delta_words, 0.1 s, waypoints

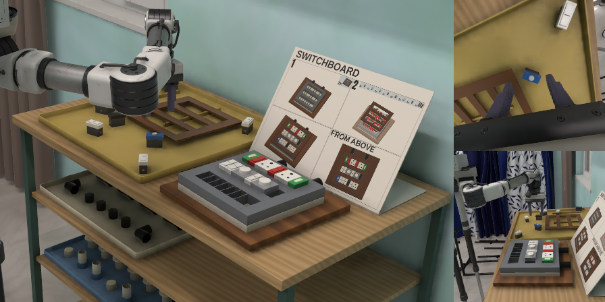R -140 700 1793, 0 100 0, -83 0 -56, 57. Base. Camera 818, 2 41 91, 100 -5 0

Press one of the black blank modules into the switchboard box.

R left 54 away 63 tipaway 0 B500500500
